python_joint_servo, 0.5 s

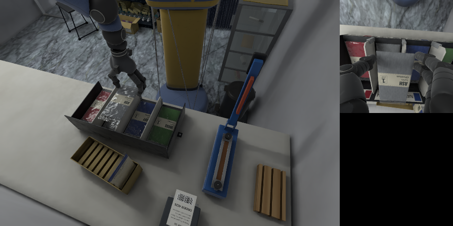R joints 103 42 -124 129 -65 -13 96, 574 -225 148, 8 -3 -100, 24 97 -1, 95, tips 0 -62 177, 15 56 178, -15 56 178. Torso joints 837. Base. Camera 1087 40 756, -53 -9 -84, -9 100 -5
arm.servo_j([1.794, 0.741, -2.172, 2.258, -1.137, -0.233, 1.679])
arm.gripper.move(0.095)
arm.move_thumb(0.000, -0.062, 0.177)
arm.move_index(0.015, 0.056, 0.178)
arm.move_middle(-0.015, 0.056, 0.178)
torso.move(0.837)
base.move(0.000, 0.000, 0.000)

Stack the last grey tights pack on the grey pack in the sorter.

arm.servo_j([1.756, 0.796, -2.200, 2.366, -1.134, -0.281, 1.708])
arm.gripper.move(0.081)
arm.move_thumb(0.000, -0.050, 0.177)
arm.move_index(0.015, 0.047, 0.178)
arm.move_middle(-0.015, 0.048, 0.178)
